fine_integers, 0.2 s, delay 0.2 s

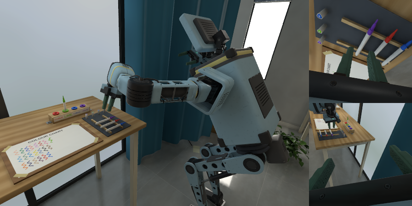R 434 -93 300, 46 86 -24, 86 -36 36, 110. L 486 531 79, 1 36 -93, -98 -19 -8, 28. Base. Camera -231 972 472, 60 -70 -40, -74 -67 6
43445,-9266,29995,-16297,-14660,-16077,11000,48600,53072,7929,-22042,17859,3216,2820,0,0,0

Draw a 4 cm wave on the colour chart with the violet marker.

43453,-9253,29988,-16298,-14662,-16076,11000,47834,53090,5784,-20902,20108,3203,2820,0,-1,1
